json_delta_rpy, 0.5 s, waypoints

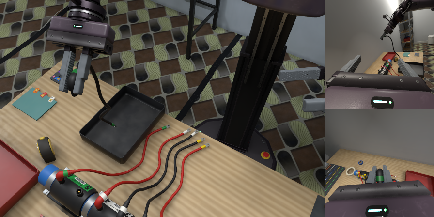R 609 -304 454, 82 15 -56, 17 -99 -1, 17. L 462 76 465, 41 -91 -7, -85 -36 -39, 110. Camera 889 -1 875, -56 -24 -79, -39 92 0

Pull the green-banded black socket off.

{"right": {"position": {"x": 0.1, "y": 0.0, "z": 0.1}, "rotation": {"roll": 0.0, "pitch": 0.1, "yaw": 0.0}, "grip": 0.00}, "left": {"position": {"x": -0.1, "y": 0.0, "z": 0.1}}}
